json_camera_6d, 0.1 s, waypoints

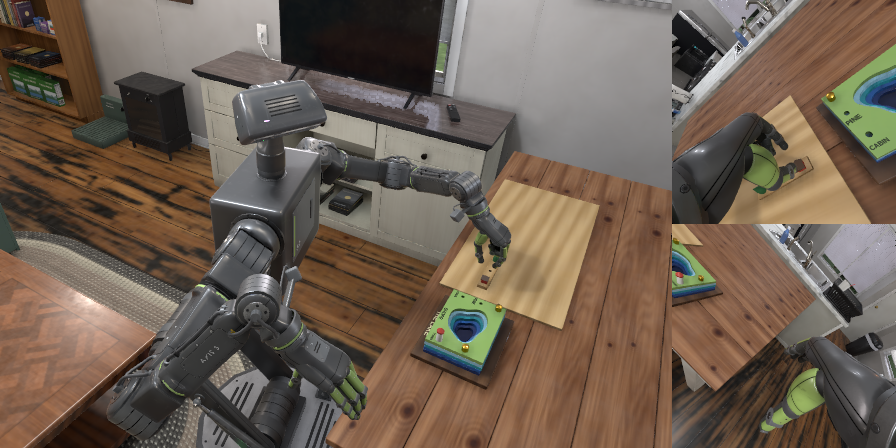R -17 285 878, -3 81 58, 96 18 -20, 96, tips 15 -12 123, 21 106 124, 4 106 125, -13 107 122, -28 104 102. L 412 102 1396, -2 82 58, -86 -31 41, 12, tips 15 -28 124, 16 -66 125, 6 -43 74, -10 -40 65, -22 -39 59. Base. Camera 1829, 2 -81 -58
{"right": {"position": [-0.017, 0.285, 0.878], "rotation": [0.272, -0.552, 0.788, 0.962, 0.182, -0.204], "gripper": 0.096, "thumb": [0.015, -0.012, 0.123], "index": [0.021, 0.106, 0.124], "middle": [0.004, 0.106, 0.125], "ring": [-0.013, 0.107, 0.122], "little": [-0.028, 0.104, 0.102]}, "left": {"position": [0.412, 0.102, 1.396], "rotation": [-0.515, 0.487, -0.706, -0.857, -0.313, 0.409], "gripper": 0.012, "thumb": [0.015, -0.028, 0.124], "index": [0.016, -0.066, 0.125], "middle": [0.006, -0.043, 0.074], "ring": [-0.010, -0.040, 0.065], "little": [-0.022, -0.039, 0.059]}, "base": [0.000, 0.000, 0.000]}

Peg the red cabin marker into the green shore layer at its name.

{"right": {"position": [-0.017, 0.285, 0.877], "rotation": [0.267, -0.558, 0.786, 0.964, 0.175, -0.203], "gripper": 0.096, "thumb": [0.015, -0.012, 0.123], "index": [0.021, 0.106, 0.124], "middle": [0.004, 0.106, 0.125], "ring": [-0.013, 0.107, 0.122], "little": [-0.028, 0.104, 0.102]}, "left": {"position": [0.418, 0.127, 1.428], "rotation": [-0.505, 0.493, -0.708, -0.863, -0.308, 0.401], "gripper": 0.018, "thumb": [0.015, -0.023, 0.124], "index": [0.015, -0.071, 0.125], "middle": [0.006, -0.043, 0.075], "ring": [-0.010, -0.040, 0.066], "little": [-0.021, -0.039, 0.059]}, "base": [0.000, 0.000, 0.000]}
